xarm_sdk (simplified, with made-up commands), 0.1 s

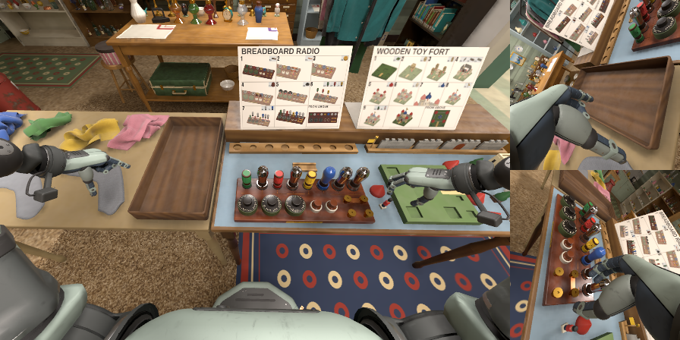R 379 -380 948, -1 -1 -100, 64 77 -1, 44, tips 13 11 105, 20 67 106, 6 67 105, -8 34 55. L 402 387 975, 0 0 -100, -86 50 0, 61, tips 12 11 103, 13 -89 104, 5 -36 62, -9 -34 55. Base. Camera 125 8 1397, 59 1 -80, 2 -100 1
right.set_servo_cartesian([379.2, -379.9, 947.8, -179.5, -0.1, 140.5])
right.set_gripper_position(461)
right.move_thumb(13.0, 10.8, 104.8)
right.move_index(20.1, 67.3, 105.6)
right.move_middle(5.6, 66.9, 105.4)
right.move_ring(-8.1, 33.8, 55.3)
left.set_servo_cartesian([402.0, 387.4, 975.0, -179.7, -0.1, -120.2])
left.set_gripper_position(643)
left.move_thumb(12.3, 10.8, 103.1)
left.move_index(12.6, -88.9, 103.8)
left.move_middle(4.9, -36.4, 62.2)
left.move_ring(-8.7, -33.7, 54.9)
base.move(0.0, 0.0, 0.0)

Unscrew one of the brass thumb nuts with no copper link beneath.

right.set_servo_cartesian([387.0, -371.6, 899.8, -180.1, 0.0, 148.0])
right.set_gripper_position(420)
right.move_thumb(13.0, 13.7, 104.7)
right.move_index(20.1, 66.3, 105.6)
right.move_middle(5.6, 65.9, 105.4)
right.move_ring(-8.1, 34.3, 54.9)
left.set_servo_cartesian([401.9, 386.9, 975.1, -179.8, -0.2, -120.2])
left.set_gripper_position(647)
left.move_thumb(12.4, 10.8, 103.2)
left.move_index(12.6, -89.8, 103.7)
left.move_middle(4.9, -36.4, 62.3)
left.move_ring(-8.7, -33.7, 54.6)
base.move(0.1, 0.0, 0.0)
